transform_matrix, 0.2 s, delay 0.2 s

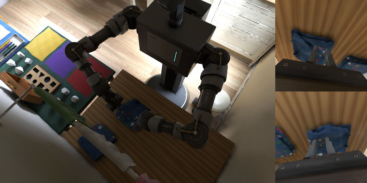R 491 -88 865, 0 24 -97, -100 0 0, 27. L 494 82 866, 0 -24 -97, 100 -1 0, 24. Base. Camera 618 267 1949, -25 -28 -93, -60 79 -8
right matrix: -0.005 -1.000 -0.002 0.491 -0.971 0.004 0.240 -0.088 -0.240 0.004 -0.971 0.865; gripper: 0.027
left matrix: 0.007 1.000 -0.002 0.494 0.971 -0.007 -0.240 0.082 -0.240 -0.001 -0.971 0.866; gripper: 0.024
base: 0.000 0.000 0.000

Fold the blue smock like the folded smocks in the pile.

right matrix: -0.007 -1.000 -0.001 0.515 -0.974 0.006 0.224 -0.069 -0.224 0.003 -0.974 0.836
left matrix: 0.004 1.000 0.002 0.517 0.974 -0.004 -0.227 0.061 -0.227 0.003 -0.974 0.837
